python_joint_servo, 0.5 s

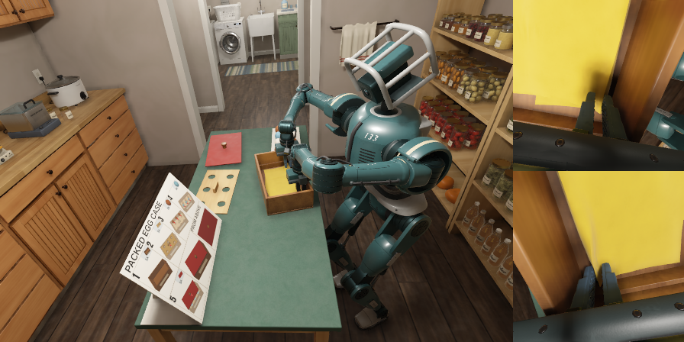R joints 92 87 -104 139 -99 82 -28, 285 -315 33, 0 -1 -100, 99 -16 1, 12. L joints 100 -3 -106 101 -82 71 3, 312 -93 39, -2 -2 -100, -99 15 2, 12. Torso joints 375. Base. Camera 685 765 839, -17 -79 -58, -95 29 -10
right.servo_j([1.609, 1.512, -1.818, 2.419, -1.734, 1.434, -0.496])
right.gripper.move(0.012)
left.servo_j([1.742, -0.047, -1.850, 1.769, -1.435, 1.234, 0.045])
left.gripper.move(0.012)
torso.move(0.375)
base.move(0.000, 0.000, 0.000)

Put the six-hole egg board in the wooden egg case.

right.servo_j([1.610, 1.512, -1.817, 2.420, -1.734, 1.435, -0.495])
left.servo_j([1.708, -0.075, -1.832, 1.504, -1.389, 1.291, -0.189])
left.gripper.move(0.060)
